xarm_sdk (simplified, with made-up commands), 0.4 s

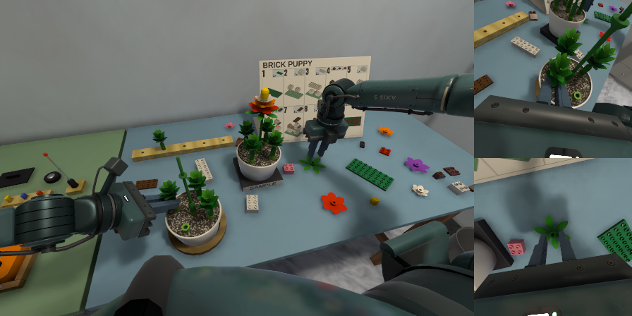R 467 -425 48, 0 0 -100, -16 -99 0, 24. L 392 32 106, 32 -73 -61, -91 -41 1, 8. Base. Head -19 45. Camera 106 -27 498, 67 -23 -71, -33 -94 0
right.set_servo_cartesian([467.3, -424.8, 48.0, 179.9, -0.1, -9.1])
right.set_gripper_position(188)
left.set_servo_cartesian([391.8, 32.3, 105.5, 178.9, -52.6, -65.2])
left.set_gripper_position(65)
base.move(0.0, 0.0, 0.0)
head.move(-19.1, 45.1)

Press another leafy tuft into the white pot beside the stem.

left.set_servo_cartesian([392.7, 32.4, 92.2, 178.8, -52.7, -65.1])
left.set_gripper_position(0)
base.move(0.2, -0.1, 0.0)
